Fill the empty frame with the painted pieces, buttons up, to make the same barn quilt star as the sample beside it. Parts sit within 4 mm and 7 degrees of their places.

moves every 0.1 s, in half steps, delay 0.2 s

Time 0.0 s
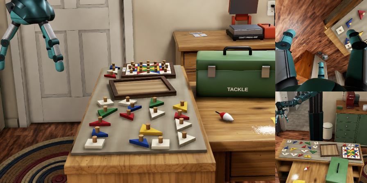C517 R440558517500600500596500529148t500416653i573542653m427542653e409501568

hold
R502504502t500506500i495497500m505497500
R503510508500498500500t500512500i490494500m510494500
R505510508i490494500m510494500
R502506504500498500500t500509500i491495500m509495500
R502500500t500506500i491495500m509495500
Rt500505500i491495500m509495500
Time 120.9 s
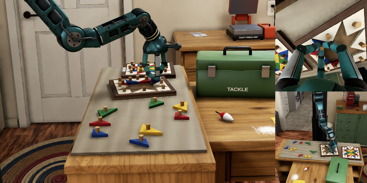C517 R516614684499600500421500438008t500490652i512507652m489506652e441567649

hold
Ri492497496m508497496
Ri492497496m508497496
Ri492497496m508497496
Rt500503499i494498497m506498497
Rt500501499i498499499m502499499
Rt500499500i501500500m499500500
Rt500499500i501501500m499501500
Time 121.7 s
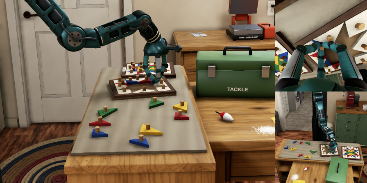C517 R516615684500600500421500438008t500490652i512507652m489506652e442567649

Rt500498500i502501500m498501500
Rt500498500
hold
Rt500498500
Rt500498500
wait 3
R500498500t500496500i503502500m497502500
R500492500
R500478500i502501500
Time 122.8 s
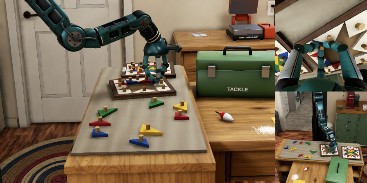C517 R516615684500600500421500438016t500484652i514508652m486508652e442566649

R498466496500502500500
R493460481500508500500
R487460463500514500500
R478474442500518500500
R472490424498522500500
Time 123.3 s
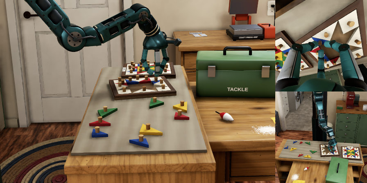C517 R515607680500600500418500443021t500481652i517510652m484509652e441567647

R465500409498526500500
R461500401500526500500
R460500397500524502500
R462500399500524502500
R462500399498526502500
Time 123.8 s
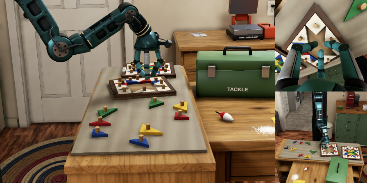C517 R506605656501600501407501462022t500481652i517510652m484509652e430574637

R462500399498526502500
R462502399498526500500
R462502399498528500500
R460500399500528502500
R460500397500526502500
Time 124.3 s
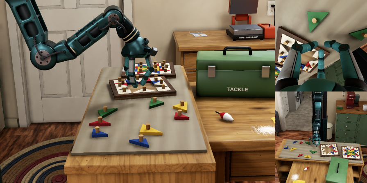C517 R495605629501600500401501486022t500481652i517510652m484509652e419578630

R462500399498526500500
R464500399498526500500
R462500399498526500500
R462500399498526502500
R462500399498526502500
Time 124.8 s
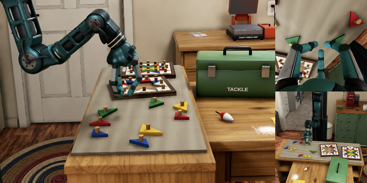C517 R485605602501600501401501511022t500481652i517510652m484509652e413580624

R462500399498526500500
R462500397498526500500
R462500399498526502500
R467500411500524502500
R472502424500522500500
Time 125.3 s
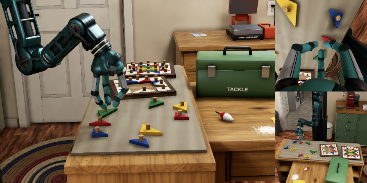C517 R474605574500600500406500535022t500481652i517510652m484509652e413579618

R476506440498520500500
R483508457498516500500
R490508475
R495504488
R498502494
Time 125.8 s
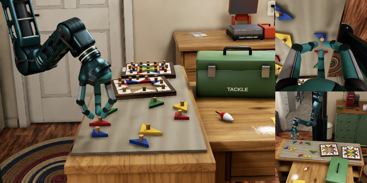C517 R469607560500600500413500549022t500481652i517510652m484509652e413578612

R500500498
hold
hold
hold
R500516502
R500532502
